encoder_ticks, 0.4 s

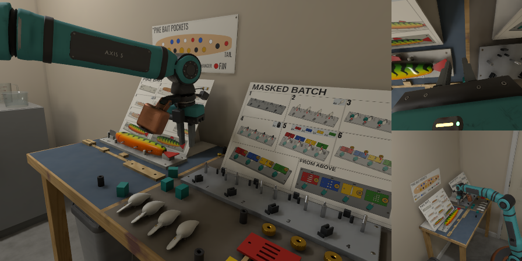R joints 63 15 83 3 75 154, 423 -691 80, 10 -8 -99, -62 -78 0, 26. Base. Camera -267 -637 300, 96 -11 -26, -11 -99 3
2768,2224,2992,2085,2898,3805,26,0,0,2048

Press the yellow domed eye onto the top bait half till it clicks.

2774,2303,2898,2080,2891,3902,26,0,0,2048
